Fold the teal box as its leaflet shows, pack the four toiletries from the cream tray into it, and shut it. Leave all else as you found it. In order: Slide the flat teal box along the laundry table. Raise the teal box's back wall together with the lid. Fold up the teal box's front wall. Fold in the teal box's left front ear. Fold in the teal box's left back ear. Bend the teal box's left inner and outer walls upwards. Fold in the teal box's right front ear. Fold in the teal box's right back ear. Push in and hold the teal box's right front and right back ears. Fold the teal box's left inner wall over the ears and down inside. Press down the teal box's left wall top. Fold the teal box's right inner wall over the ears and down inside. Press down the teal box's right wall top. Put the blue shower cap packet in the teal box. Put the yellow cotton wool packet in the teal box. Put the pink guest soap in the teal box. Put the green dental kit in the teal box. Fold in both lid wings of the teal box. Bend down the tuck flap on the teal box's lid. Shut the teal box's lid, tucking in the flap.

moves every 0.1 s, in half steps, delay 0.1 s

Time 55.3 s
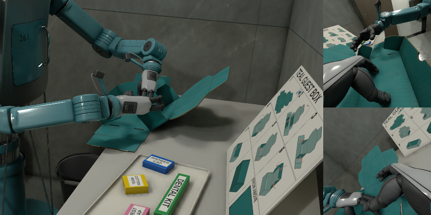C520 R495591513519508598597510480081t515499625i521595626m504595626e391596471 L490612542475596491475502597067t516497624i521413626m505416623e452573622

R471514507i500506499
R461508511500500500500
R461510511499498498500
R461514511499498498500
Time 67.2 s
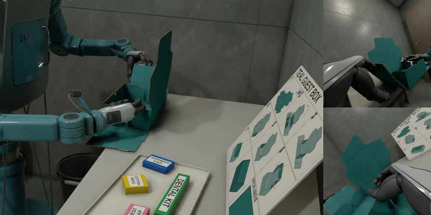C520 R484598516522507597596483480018t522534623i521567625m506567625e380598473 L486595593508565425434560545067t515494625i521412625m504412625e399583656

L513486464500528475500t500503500i500496500m500498500
L515486461499530477500i500496500
L514488458499530477500
L512492454499530477500i500497500
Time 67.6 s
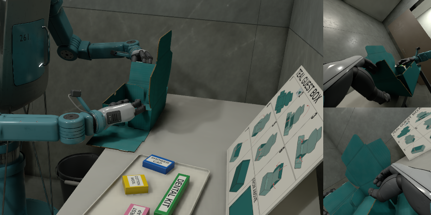C520 R484598516522507597596483480018t522534623i521567625m506567625e380598473 L488592586505563423458571556072t515497625i521409625m504410625e409586650

L512496448499532477500
L513498443498532480500
L514500445498530482500
L509500463501518489500i500499500
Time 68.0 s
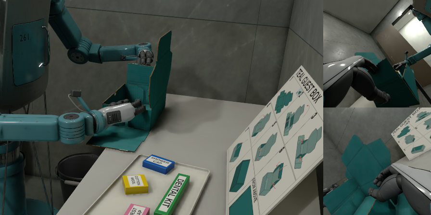C520 R484598516522507597596483480018t522534623i521567625m506567625e380598473 L490590575498562421484577561073t515497625i521408625m504410625e423586642

L504500486501508496500i499500500
hold
hold
L508512480498512494500i501500500
